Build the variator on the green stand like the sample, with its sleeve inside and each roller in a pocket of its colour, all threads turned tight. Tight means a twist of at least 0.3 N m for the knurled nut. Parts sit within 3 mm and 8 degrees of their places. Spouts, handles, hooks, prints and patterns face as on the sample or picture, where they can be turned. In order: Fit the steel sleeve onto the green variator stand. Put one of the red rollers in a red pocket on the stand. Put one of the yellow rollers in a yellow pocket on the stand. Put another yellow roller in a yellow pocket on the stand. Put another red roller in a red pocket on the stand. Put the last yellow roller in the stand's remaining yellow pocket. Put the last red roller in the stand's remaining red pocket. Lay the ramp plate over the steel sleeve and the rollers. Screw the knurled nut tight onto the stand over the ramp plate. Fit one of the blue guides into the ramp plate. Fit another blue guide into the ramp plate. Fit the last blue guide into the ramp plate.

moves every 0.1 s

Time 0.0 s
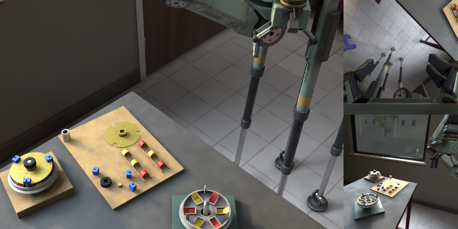C543 R570671491498600498401499512120e504648538

hold
B505501500
B518504500
B533508501
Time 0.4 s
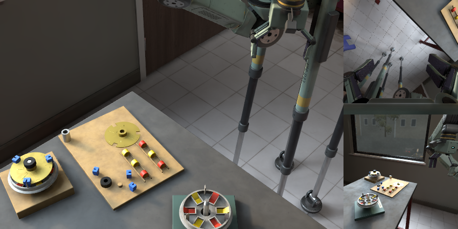C543 R567671488498600497401498512120e502648537

B544511501
B543511501
B532508501
B515504500
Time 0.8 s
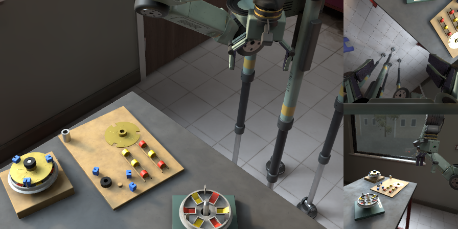C543 R553671478499600498401499512120e488648526

hold
hold
hold
hold
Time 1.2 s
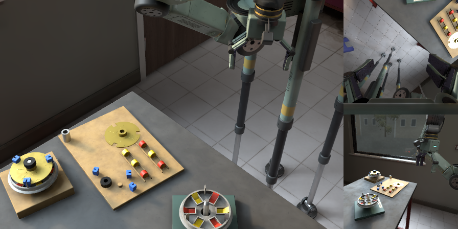C543 R554671478498600498401499512120e487648526

hold
hold
R492503500500500500460
R483507500500500500460
R468512501500501500460
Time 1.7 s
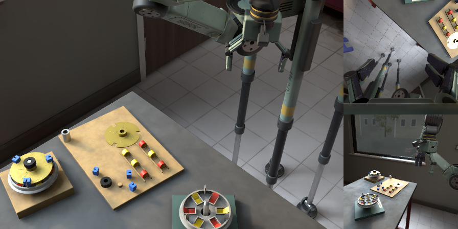C543 R550672478498600498401499512113e485650527

R456516501500501500460
R450519502500501500460e479520534
R447520502500501500460e484510545
R446520502500502500460e489505547
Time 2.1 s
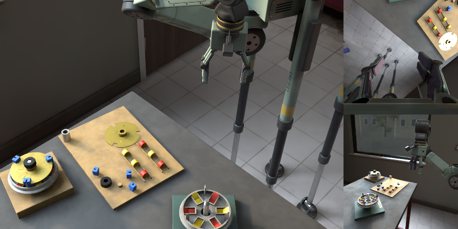C543 R530680479499600498401499513078e477658541

R446520501500502500460e494502545
R445521501500503501463e494509537
R447519502500503501500e496508530
R446520502500503500500e498506529
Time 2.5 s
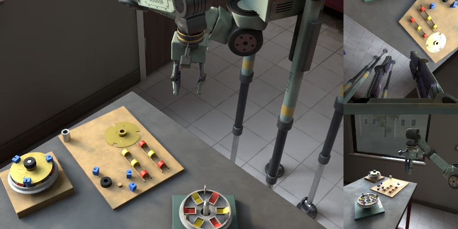C543 R507689479499600498401499517041e474662557

R447520501500503500500
R448520501500504501500e499507519
R446520501500504501500e501501517
R446519501500504501500e500504513
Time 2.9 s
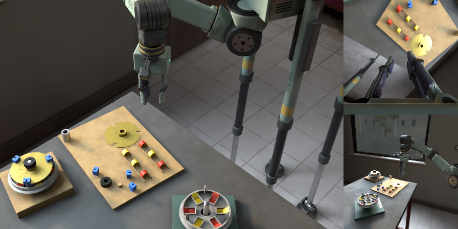C543 R484697480500600499402500522032e473664566

R447519501500504500500
R446521501500504500500
R446520501500504501500
R447520501500504501500
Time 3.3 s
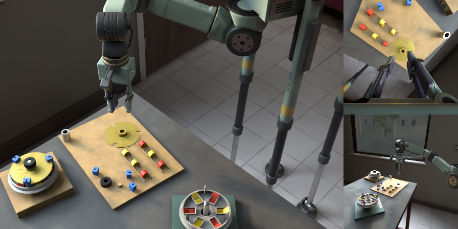C543 R462706481500600499404500527032e472669568

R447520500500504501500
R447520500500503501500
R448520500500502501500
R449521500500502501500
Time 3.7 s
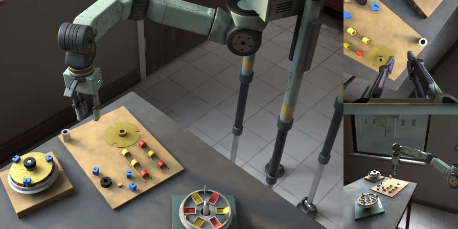C543 R439715482501600500405501532032e470675564

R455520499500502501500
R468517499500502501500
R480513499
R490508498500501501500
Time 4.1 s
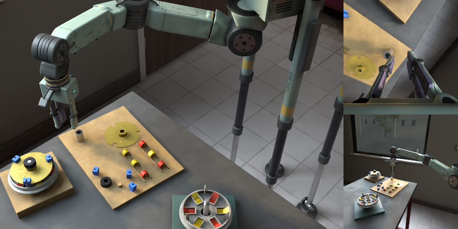C543 R424722482501600500406501534032e468678559

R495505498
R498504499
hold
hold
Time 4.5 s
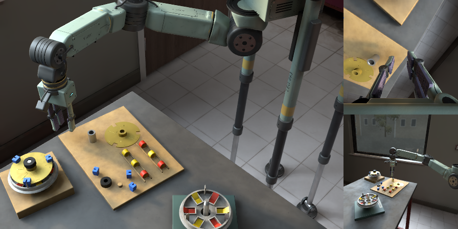C543 R423724482500600500406500535032e468679558

R500500499
hold
hold
R503495499
R508489498
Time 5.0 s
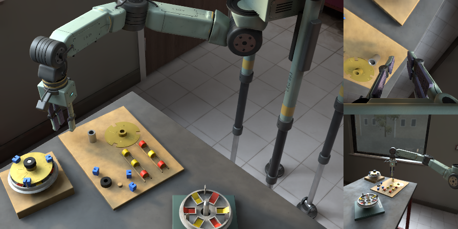C543 R424723481500600500406500535032e468679558

R521486496
R532487493
R536492492
R533497492
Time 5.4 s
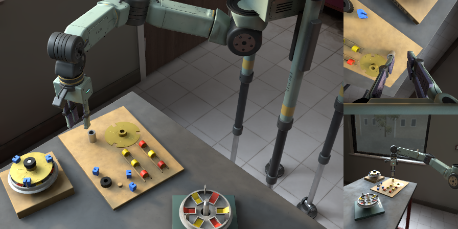C543 R436719479499600500406499535032e469676560

R524503495
R515505496
R507505498
R503504499
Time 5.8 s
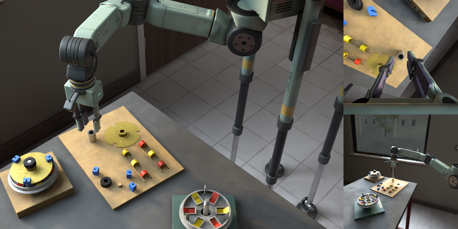C543 R442720477500600500406500535032e469676562

R501503500
R500502500
hold
hold
hold
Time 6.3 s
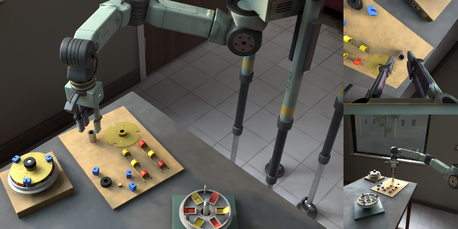C543 R442721477500600500406500535032e469677562

R499505500
R499509501
R499513501
R500512500
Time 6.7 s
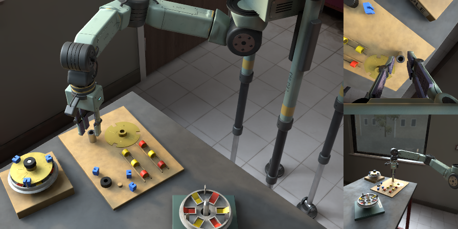C543 R442725477500600500406500535032e469678562

R500509500
R500505500
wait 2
R500500500500500500468
hold
R500501500
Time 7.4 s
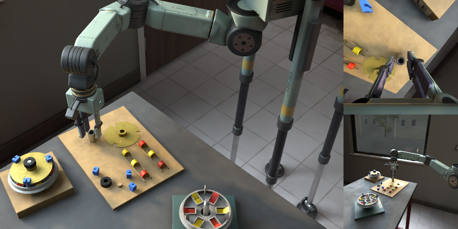C543 R442727477500600500406500535032e468680562

hold
hold
hold
hold
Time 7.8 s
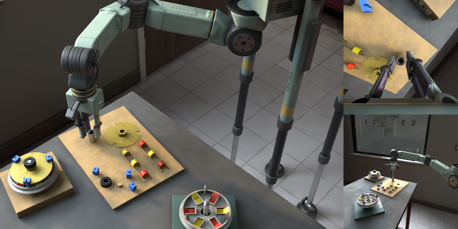C543 R442727477500600500406500535024e468680562

hold
hold
hold
hold
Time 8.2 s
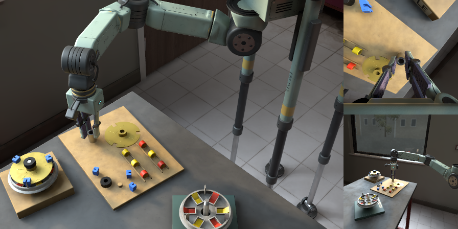C543 R442727477500600500406500535020e468680562

hold
hold
hold
R502493499
R506486495
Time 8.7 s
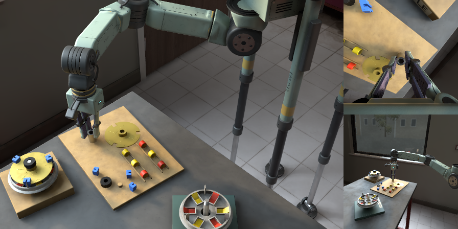C543 R442726477500600500406500535020e468679562

R517481485
R528481474
R536484468e501494474
R539486465e502494471
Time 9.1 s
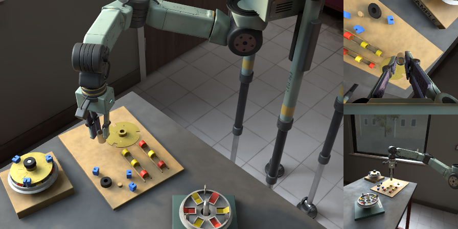C543 R453719468500600500406500535020e469675555

R540488464
R540488464
R539489465
R540489465
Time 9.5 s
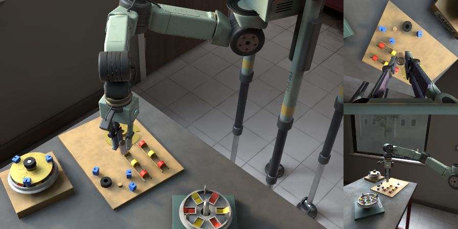C543 R470714453500600501406500535020e472671541

R540489464
R540489463
R540489464
R541488464
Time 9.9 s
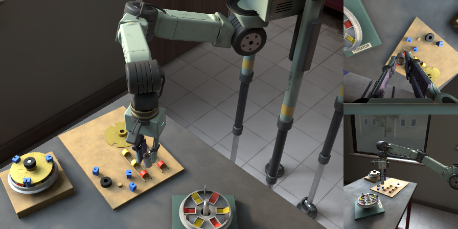C543 R487709437500600501406500535020e477668525

R541488464
R540489464
R540489464
R540489465
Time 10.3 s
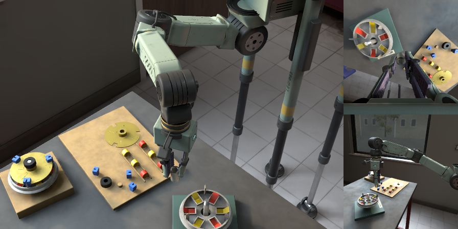C543 R504704422500600501406500535020e487665508

R537491467
R533494470
R524498478
R515501486
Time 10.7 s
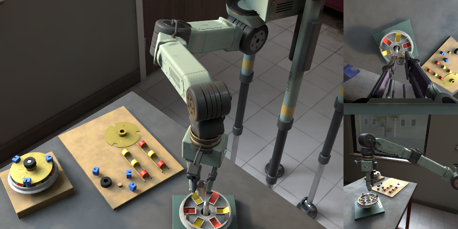C543 R518701410500600501406499535020e499664495

R508503492
R504504496
hold
R501501500
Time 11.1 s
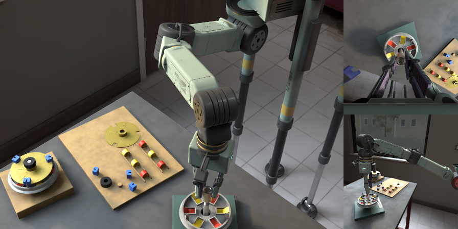C543 R520703408500600500406500535020e501664493

hold
R500501500
hold
hold
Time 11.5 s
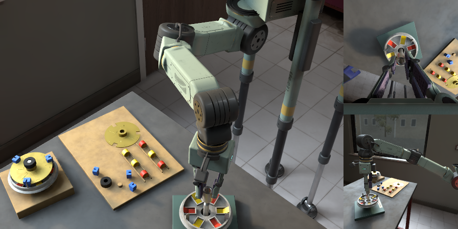C543 R520703408500600500406500535020e501664493

hold
R500499500
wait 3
R500504500
R499508501
R499510501
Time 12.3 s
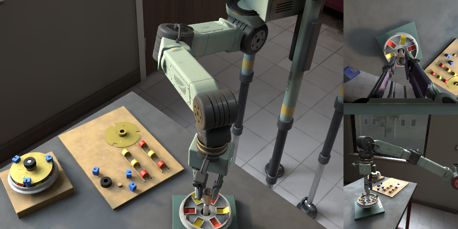C543 R520705408500600500406500535020e500665493

R500509500
R500506500
hold
R500500500
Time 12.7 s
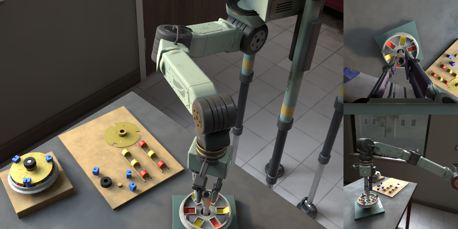C543 R520707408500600500406500535020e499666494

hold
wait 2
R500507500
R500515500
R500524500
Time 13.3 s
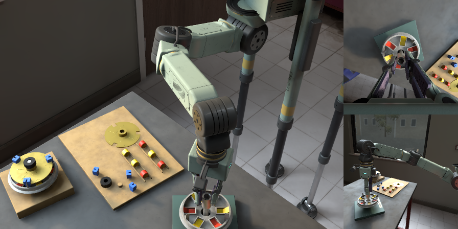C543 R520710408500600500406500535020e499668494

R500527500
R500523500
R499514500
R500506500
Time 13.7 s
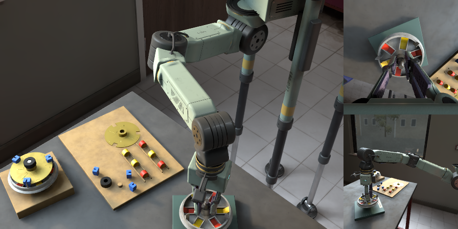C543 R520719408500600500406500535020e496672494

hold
hold
R500501500500500499510
R500500500500500499509
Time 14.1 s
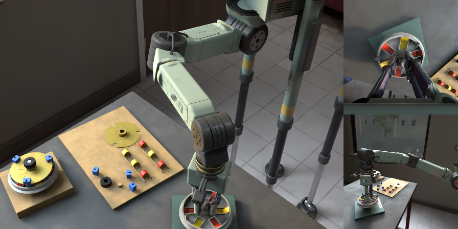C543 R520720408500600500406500535024e496672494

hold
hold
R500499500
hold
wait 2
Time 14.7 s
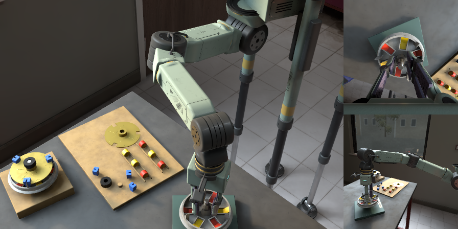C543 R520719408501600500406500535029e496672494

R500493500
R500485501
R499473504
R496467510499501501495
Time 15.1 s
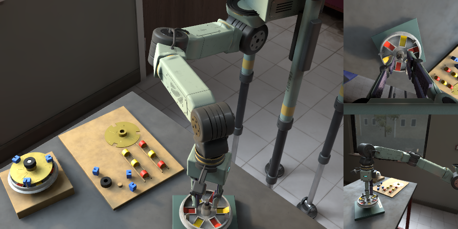C543 R520711409500600500406500535029e497669494

R490478525499502502500
R484496540498504503500e470495538
R480509546496508505500e464500547
R480513547495511506500e468497551
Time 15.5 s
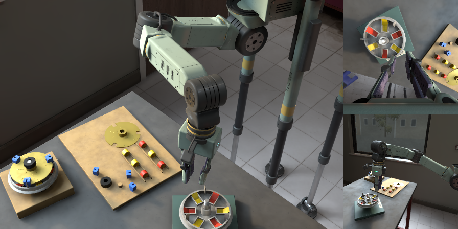C543 R513710425494600495410497543024e487665509

R482514547494512507500e474494552
R481514547493513508500e478494554
R480515546492514508500e481498553
R480516544491514507500e480513549
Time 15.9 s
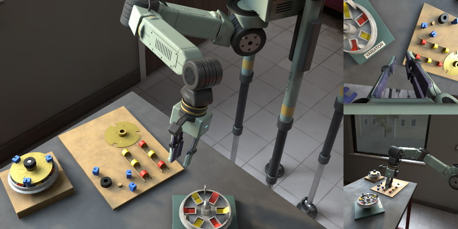C543 R505716445481597485420493560024e477663531

R481517538491514506500e483517543
R483517530490514506500e489511538
R487515518490513507500e495504525
R492512508491511506500e498501513
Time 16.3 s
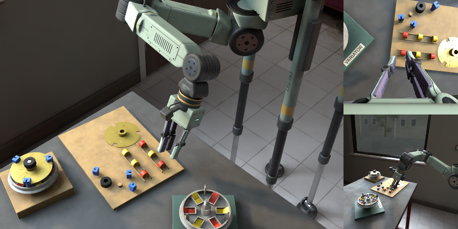C543 R498722455468592476434497575024e472668547

R495509502493509504500
R497505500494507503500
R498503500497504502500
R499502500499502501500
